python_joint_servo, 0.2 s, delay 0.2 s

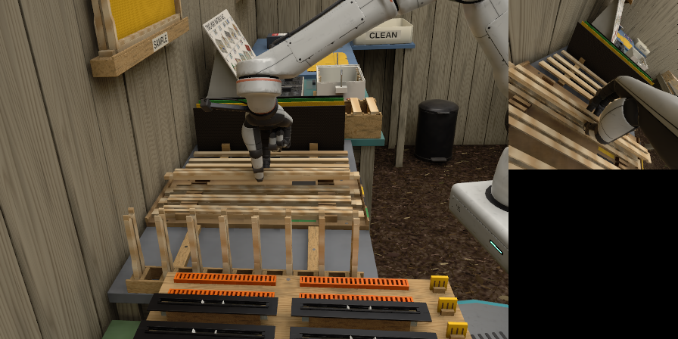R joints 4 28 92 -63 82 90, 633 -179 59, 0 0 -100, -17 -98 0, 22, tips 21 45 176, 34 88 178, 9 88 178, -15 60 79, -31 59 72. Torso joints 402. Base. Camera 703 847 537, -5 -91 -42, -100 8 -5
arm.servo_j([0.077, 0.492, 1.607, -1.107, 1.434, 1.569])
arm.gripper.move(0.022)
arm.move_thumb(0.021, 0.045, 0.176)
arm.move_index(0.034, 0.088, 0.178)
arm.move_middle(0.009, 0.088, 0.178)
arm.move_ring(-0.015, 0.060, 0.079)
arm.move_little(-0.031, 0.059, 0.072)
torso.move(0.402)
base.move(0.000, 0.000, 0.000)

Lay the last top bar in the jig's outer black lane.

arm.servo_j([0.136, 0.503, 1.625, -1.117, 1.374, 1.590])
arm.gripper.move(0.007)
arm.move_thumb(0.023, 0.062, 0.171)
arm.move_index(0.033, 0.081, 0.175)
arm.move_middle(0.008, 0.080, 0.175)
arm.move_ring(-0.015, 0.061, 0.079)
arm.move_little(-0.030, 0.059, 0.072)
